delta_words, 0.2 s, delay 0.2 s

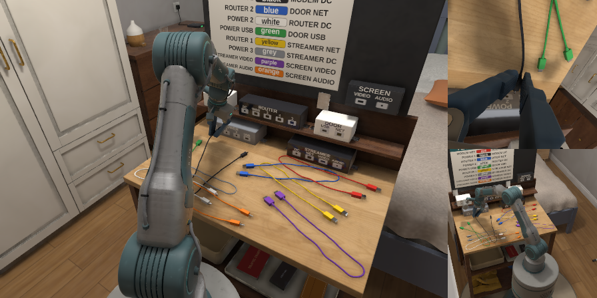R -70 585 984, -18 96 21, -79 -26 55, 10. Base. Camera 645, -3 56 83, 100 5 0

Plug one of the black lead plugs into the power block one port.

R left 30 down 7 away 26 tipnear 1 ccw 2 tipright 1 close 5 B500500500
